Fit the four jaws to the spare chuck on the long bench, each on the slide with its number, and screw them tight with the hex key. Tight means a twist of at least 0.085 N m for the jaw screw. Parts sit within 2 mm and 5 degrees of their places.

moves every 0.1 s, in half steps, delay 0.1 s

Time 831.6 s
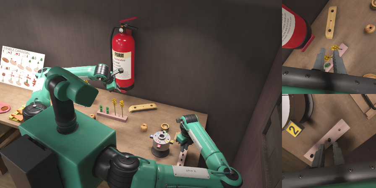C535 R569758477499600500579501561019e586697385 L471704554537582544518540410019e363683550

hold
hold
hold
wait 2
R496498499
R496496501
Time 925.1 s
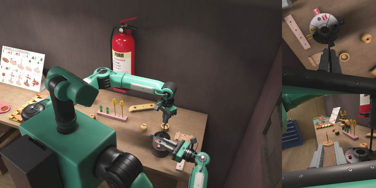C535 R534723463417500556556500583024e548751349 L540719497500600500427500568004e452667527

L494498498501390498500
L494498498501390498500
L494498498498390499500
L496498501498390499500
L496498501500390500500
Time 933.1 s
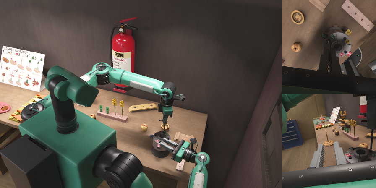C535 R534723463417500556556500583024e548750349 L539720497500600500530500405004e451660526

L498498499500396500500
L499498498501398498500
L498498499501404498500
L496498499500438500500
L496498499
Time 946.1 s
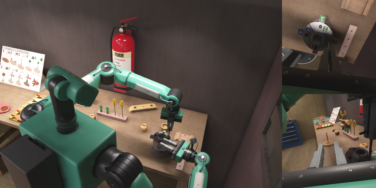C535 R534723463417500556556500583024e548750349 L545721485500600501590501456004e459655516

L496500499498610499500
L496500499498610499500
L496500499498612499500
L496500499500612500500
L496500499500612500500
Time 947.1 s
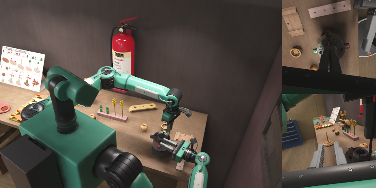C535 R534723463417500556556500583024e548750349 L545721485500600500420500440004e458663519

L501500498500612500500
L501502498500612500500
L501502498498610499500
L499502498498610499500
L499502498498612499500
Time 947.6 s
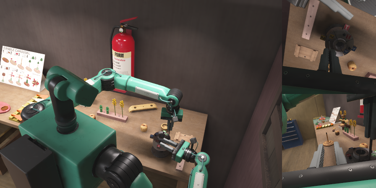C535 R534723463417500556556500583024e548750349 L545721486500600501407499536004e459666519

L499502496498612499500
L499502496500612500500
L499502496500612500500
L499502496498604499500
L499502498498566499500
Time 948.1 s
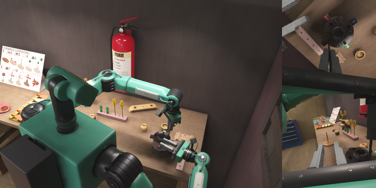C535 R534723463417500556556500583024e548750349 L546721485500600501480499598004e459668519

hold
hold
hold
L499492498498494499500
L499484498498482499500
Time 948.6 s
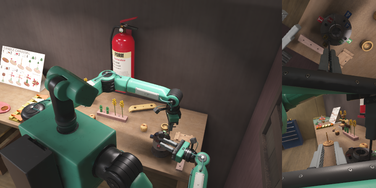C535 R534723463417500556556500583024e548750349 L546721485499600500489500599004e459668519

L499484498499446498500
L496492501501412498500
L493496502500394500500
L496498501500390500500
L496498499501390498500
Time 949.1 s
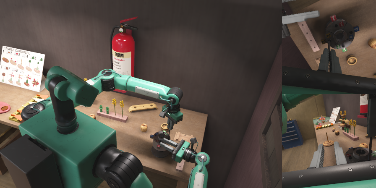C535 R534723463417500556556500583024e548750349 L546719485500600500424500565004e459666519

L496498499501392498500
L494498500498392499500e501488498
L494498500498390499500
L496496499501390498500
L497498497500390500500
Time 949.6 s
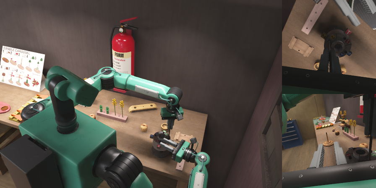C535 R534723463417500556556500583024e548750349 L545719485500600500404500471004e458662519

L497498497500390500500
L496498499500390500500
L494498498501392498500
L494498498501392498500
L496498499500390500500
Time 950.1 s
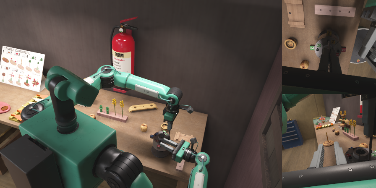C535 R534723463417500556556500583024e548750349 L545719485500600500474500404004e458659519

L499498498498390499500
L499498498501390498500
L496498499501390498500
L496496499500390500500e503478488
L498496499500390500500
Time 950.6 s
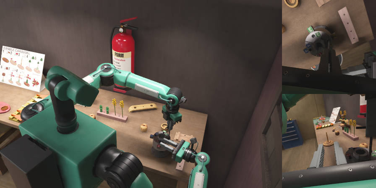C535 R534723463417500556556500583024e548750349 L545719485500600500568500426004e458655517

L498498499500392500500
L498498499500392500500
L498498499501390498500
L498498499501390498500
L498498499498390499500
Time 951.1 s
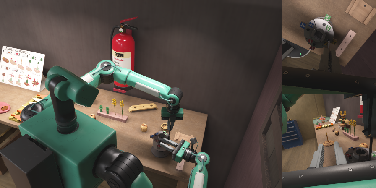C535 R534723463417500556556500583024e548750349 L546720484500600501598500518004e458650515

L498496501498398499500
L498498501500436500500
L496498499500476500500
hold
hold
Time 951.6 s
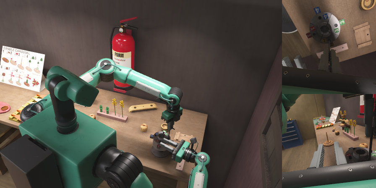C535 R534723463417500556556500583024e548750349 L546719484500600500578500562004e458647513

L496506499
L496514499500508500500
L496510499500546500500
L496504499500586500500
L496500499500606500500
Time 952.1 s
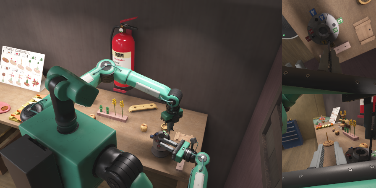C535 R534723463417500556556500583024e548750349 L546721485500600500594500534004e459650514

L496500499500610500500
L496500499500610500500
L496500499500610500500
L496500499500610500500
L496500499498612499500
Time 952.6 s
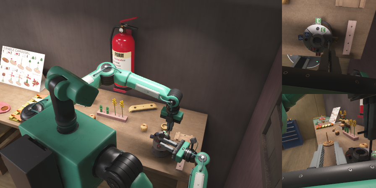C535 R534723463417500556556500583024e548750349 L545721485499600501579501439004e459655516

L496500499498612499500
L496500499498610499500
L496500499498610499500
L496500499498610499500
L498500499500610500500
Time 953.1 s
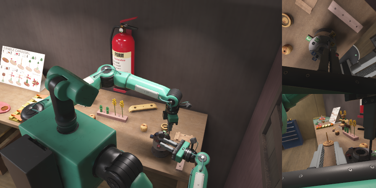C535 R534723463417500556556500583024e548750349 L545721485500600501489501401004e458660518

L498500499500612500500
L498500499498612499500
L498500499498610499500
L499500498498610499500
L501500498500610500500
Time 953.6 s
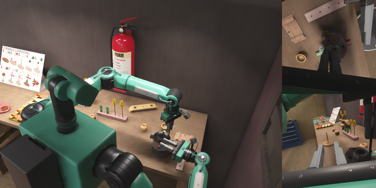C535 R534723463417500556556500583024e548750349 L545721485500600501410500457004e458663519

L501500498500612500500
L501500496500612500500
L499500496498610499500
L499500496498610499500
L499500496498610499500
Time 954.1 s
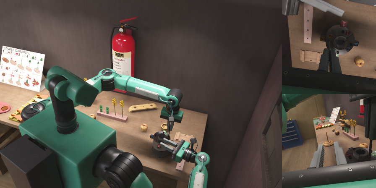C535 R534723463417500556556500583024e548750349 L546722485500600501416499554004e459666519

L499500496498610499500
L499500496498612499500
L499500496500604500500
L499500496500566500500
hold
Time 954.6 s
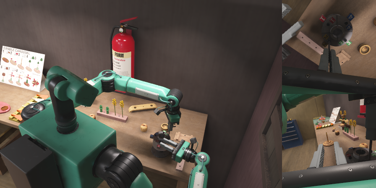C535 R534723463417500556556500583024e548750349 L546722485500600501489499599004e459668519

hold
hold
L499490498498494499500
L499484498498482499500
L499484498499446498500
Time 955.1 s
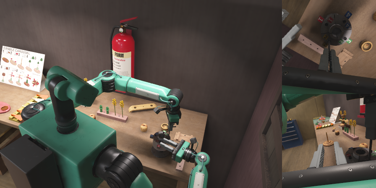C535 R534723463417499556556500583024e548750349 L546720485499600500486499599004e459667519

L496492501499410498500
L495496503499394498500
L495498503500392500500
L496498501500390500500e501488496
L494498498500390500500
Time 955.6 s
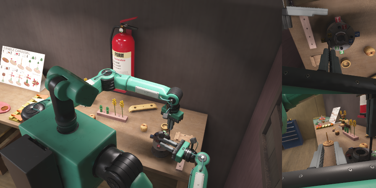C535 R534723463417500556556500583024e548750349 L546720485500600500412500548004e459665519

L494498498501390498500
L494498498501392498500
L496498499499392498500
L496498499498390499500
L496498499498390499500
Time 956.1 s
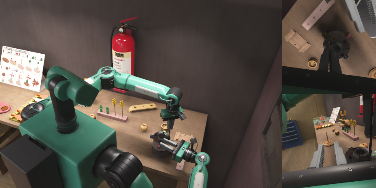C535 R534723463417500556556500583024e548750349 L545720485500600500412500452004e458662519

L496498499500390500500
L496498499500390500500
L497498497501390498500e502482492
L496498499501392498500
L497496497500392500500
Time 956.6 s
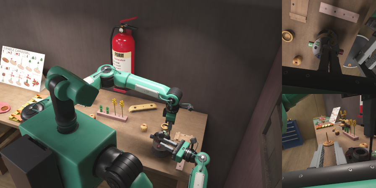C535 R534723463417499556556500583024e548750349 L545720485500600500494500400004e458658518

L496496499500390500500
L497498497500390500500
L498498499501390498500
L498498499501390498500
L498496499498390499500
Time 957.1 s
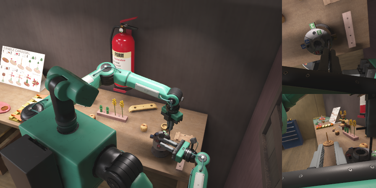C535 R534723463417500556556500583024e548750349 L545719484500600501581500442004e458654516

L498498499498392499500
L498498501500392500500
L496498501500390500500
L498498499501390498500e504476485
L498498499501398498500
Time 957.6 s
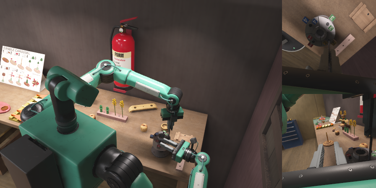C535 R534723463417500556556500583024e548750349 L546720485500600500593500537004e458649514

L498496499500436500500
L496498499500476500500
hold
hold
L496506501
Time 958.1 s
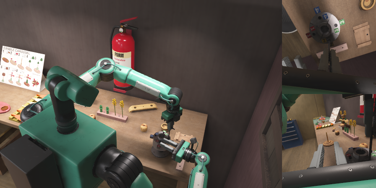C535 R534723463417500556556500583024e548750349 L546720485500600500578499562004e458646513

L496514499498508499500
L496512499499546502500
L496504499500586500500
L496502499500606500500
L496502499500610500500
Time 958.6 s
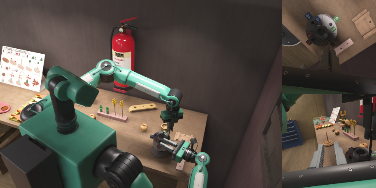C535 R534723463417500556556500583024e548750349 L546722485500600500599500515004e459651515

L496502499500610500500
L496502499500612500500
L496502499500612500500
L496502499498612499500
L496502499498612499500
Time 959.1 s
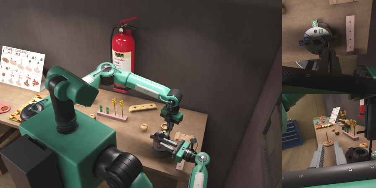C535 R534723463417500556556500583024e548750349 L545722485500600500565501424004e458656517

L496502499498610499500
L496502499500610500500
L498502499500612500500
L498502499498612499500
L498502499498612499500
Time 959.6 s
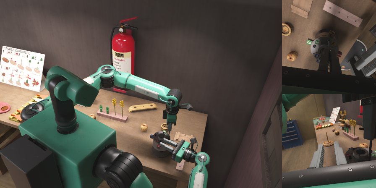C535 R534723463417500556556500583024e548750349 L545722485499600501470500405004e458660518

L498502499498612499500
L498502499498612499500
L498502499498610499500
L499502498500610500500
L501502498500612500500
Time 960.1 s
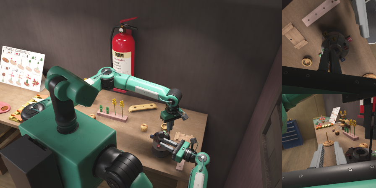C535 R534723463417500556556500583024e548750349 L545722486500600500403500475004e458664519

L501502498498612499500
L499502498498612499500
L499502498498604499500
L499502498500566500500
L499502498500526500500
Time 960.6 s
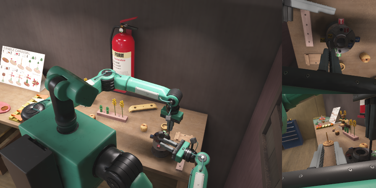C535 R534723463417500556556500583024e548750349 L546722486500600500419500558004e459666519

hold
hold
L497502497498488499500
L497500497498478499500
L497490497498482499500
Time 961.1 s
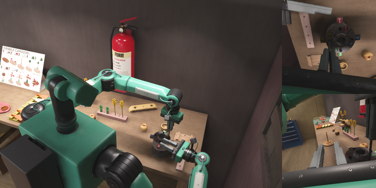C535 R534723463417500556556500583024e548750349 L546722486500600500416500554004e459666519

L497480497500488500500
L493474494501472498500
L490476493501450498500
L482480491498426499500
L478482488498410499500e493474502
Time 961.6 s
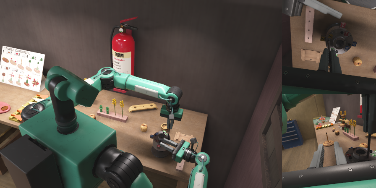C535 R534723463417499556556500583024e548750349 L544717484500600500402500520004e458663520

L476486483500402500500e494472500
L476488481500400500500e493480502
L476492481500400500500
L478492483500400500500
L478494481500402500500
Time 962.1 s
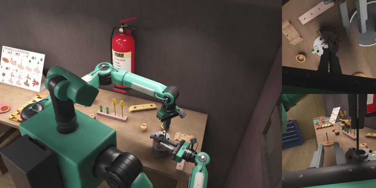C535 R534723463417500556556500583024e548750349 L539714479500600500424500435004e455656521

L478494481498402499500
L476494481500400500500
L477494479500400500500
L478494475500400500500
L478496473500404500500e497468489
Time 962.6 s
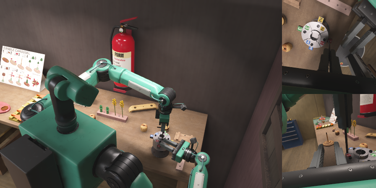C535 R534723463417499556556500583024e548750349 L534713474500600500505500400004e453650521

L480496461500426500500e502472484
L482496451500450500500
L497496451500474500500
L511496460
L513498477
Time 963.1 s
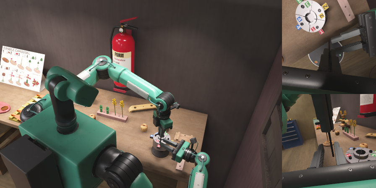C535 R534723463417500556556500583024e548750349 L532713463500600500545500410004e456645515

hold
hold
hold
hold
hold
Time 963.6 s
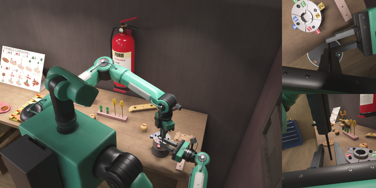C535 R534723463417500556556500583024e548750349 L533713462500600500544500410004e457646514

R498498499500500500476
hold
hold
R496498499
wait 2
L496498499500500500514
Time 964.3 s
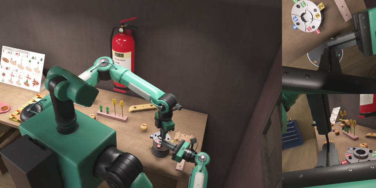C535 R534723463417499556556500583004e548750349 L533713462500600500544500410004e457646514

hold
hold
hold
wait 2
L498474501
L495452503501500498500
